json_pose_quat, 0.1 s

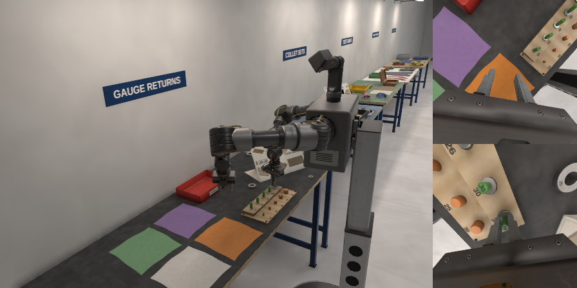R 388 -204 58, -1 0 -100, 94 -33 0, 14. L 502 233 213, 12 -33 -94, -94 -35 0, 42. Base. Camera -165 1491 985, 46 -82 -34, -88 -47 -5
{"right": {"position": [0.388, -0.204, 0.058], "rotation": [0.001, -0.815, -0.579, 0.003], "gripper": 0.014}, "left": {"position": [0.502, 0.233, 0.213], "rotation": [0.100, 0.808, -0.562, 0.146], "gripper": 0.042}, "base": [0.000, 0.000, 0.000]}

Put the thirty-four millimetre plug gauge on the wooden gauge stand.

{"right": {"position": [0.388, -0.204, 0.057], "rotation": [0.002, -0.815, -0.579, 0.003], "gripper": 0.054}, "left": {"position": [0.503, 0.232, 0.213]}}
